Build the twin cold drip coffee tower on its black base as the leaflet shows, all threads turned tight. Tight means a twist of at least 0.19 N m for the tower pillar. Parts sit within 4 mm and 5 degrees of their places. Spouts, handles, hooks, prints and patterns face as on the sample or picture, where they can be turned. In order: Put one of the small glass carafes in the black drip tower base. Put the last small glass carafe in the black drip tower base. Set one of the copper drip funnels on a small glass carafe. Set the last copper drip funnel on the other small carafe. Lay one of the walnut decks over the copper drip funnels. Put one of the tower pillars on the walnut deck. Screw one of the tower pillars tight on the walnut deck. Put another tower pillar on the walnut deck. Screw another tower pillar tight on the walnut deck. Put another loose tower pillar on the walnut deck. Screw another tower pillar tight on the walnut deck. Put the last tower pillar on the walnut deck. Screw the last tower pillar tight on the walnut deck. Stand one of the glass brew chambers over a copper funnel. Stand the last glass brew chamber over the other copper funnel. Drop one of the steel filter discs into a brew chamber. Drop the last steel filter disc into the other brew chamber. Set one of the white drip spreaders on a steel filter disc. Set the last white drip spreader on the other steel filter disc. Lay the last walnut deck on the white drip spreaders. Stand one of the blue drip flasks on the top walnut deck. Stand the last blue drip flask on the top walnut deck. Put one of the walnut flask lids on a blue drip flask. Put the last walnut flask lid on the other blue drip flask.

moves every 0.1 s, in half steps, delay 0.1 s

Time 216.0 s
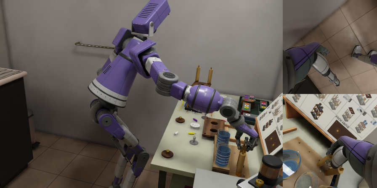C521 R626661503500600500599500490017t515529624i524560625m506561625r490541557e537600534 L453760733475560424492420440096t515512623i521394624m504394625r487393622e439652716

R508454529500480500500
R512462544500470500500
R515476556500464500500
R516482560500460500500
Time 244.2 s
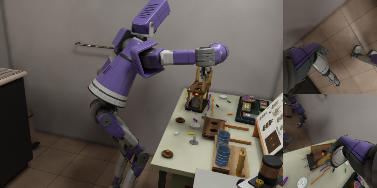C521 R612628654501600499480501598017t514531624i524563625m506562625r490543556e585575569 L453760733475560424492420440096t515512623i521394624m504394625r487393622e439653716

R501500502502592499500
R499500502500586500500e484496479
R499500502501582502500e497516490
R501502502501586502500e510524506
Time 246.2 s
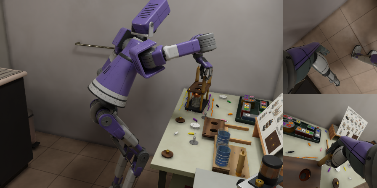C521 R612628654501600501572500430018t514530625i524563625m506562625r490543556e593563600 L453760733475560424492420440096t515512623i521394624m504394625r487393622e439653716

R502500501499454502500t500499500i500501500m500501500
R500500500499426502500t500499500i500502500m500502500e488500439
R500500500500404500500t500498500i500503500m500502500
R499500498500394500500t500495499i500506500m500506499r500499502e472518398
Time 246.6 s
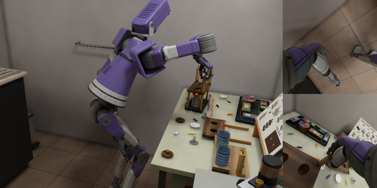C521 R612628655500600500593500463022t514527625i524565625m506565625r490543556e591563593 L453760733475560424492420440096t515512623i521394624m504394625r487393622e439653716

R499502498500390500500m500506500r500499505
R499500498500392500500t501497500m500504500r500499505e460532399
R500500500500394500500r500499506
R500500500501398502500r500499505
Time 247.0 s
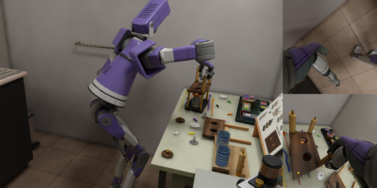C521 R612628655500600500592500539033t514523624i524570625m506570625r490542560e585568572 L453760733475560424492420440096t515512623i521394624m504394625r487393622e439653716

R502500499501402502500r500499504
R504500499502408501500
R502500499502412501500r500500501e495512489
R502500499502414499500r500500501e510524508
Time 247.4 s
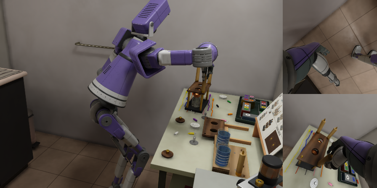C521 R612628655500600500546500589033t515523625i524570625m506570625r490540565e580574562 L453760733475560424492420440096t515512623i521394624m504394625r487393622e439652716

R502500501500408500500e524540520
R500502500500402500500
R500500500500396500500
R500500500500392500500
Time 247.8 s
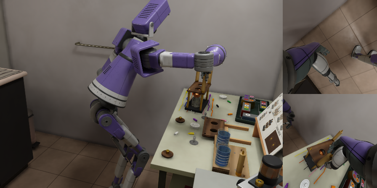C521 R612628654500600500482500598033t515523625i524570625m506570625r490540566e584580565 L453760733475560424492420440096t515512623i521394624m504394625r487393622e439653716

R501500502500390500500e543506582
R499500502500390500500
R499500502500390500500
R500504500498390501500e530488602
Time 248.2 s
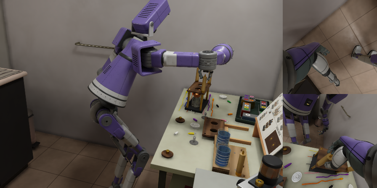C521 R612628655500600501419499558033t515523625i524570625m506570625r490540566e592582581 L453760733475560424492420440096t515512623i521394624m504394625r487393622e439652716

R500502500498390499500
R500498500497394497500e513484586
R500500500498412499500e506482567
R501500498498438499500e499468542
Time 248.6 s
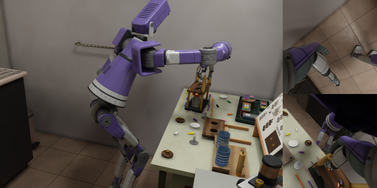C521 R612628655499600501401499487033t515523625i524570625m506570625r490540566e597581600 L453760733475560424492420440096t515512623i521394624m504394625r487393622e439653716

R501500498498464499500
hold
R502500499499498498500
hold
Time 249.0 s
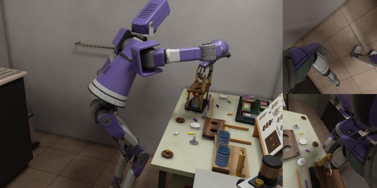C521 R612628655499600500406499465033t515523625i524570625m506570625r490540566e597577606 L453760733475560424492420440096t515512623i521394624m504394625r487393622e439653716

Rt500504500i500499500m500497500
Rt500506500i500496500m500495500
Rt500506500m500495500
Rt500505500i500496500m500495500
